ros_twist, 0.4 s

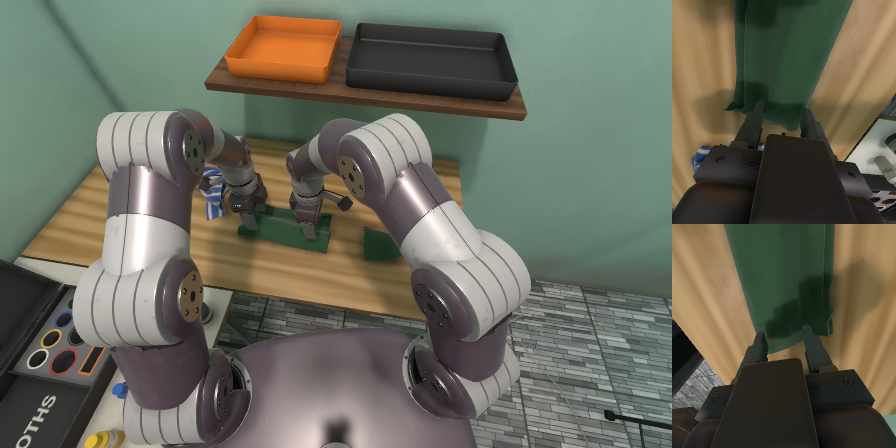R 444 12 817, 0 0 -100, 96 -26 0, 51. L 487 163 816, -2 0 -100, -96 26 2, 52. Base. Head -6 56. Camera 14 -6 1460, 55 -6 -83, -10 -100 0

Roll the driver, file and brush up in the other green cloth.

right_twist: {linear: {x: -0.030, y: -0.059, z: 0.005}, angular: {x: 0.00, y: 0.00, z: 0.00}}
right_gripper: {position: 0.086}
left_twist: {linear: {x: 0.002, y: 0.065, z: 0.005}, angular: {x: -0.01, y: -0.01, z: 0.00}}
left_gripper: {position: 0.086}
cmd_vel: {linear: {x: 0.000, y: 0.000}, angular: {z: 0.000}}
head: {pan: 0.00, tilt: 0.00}
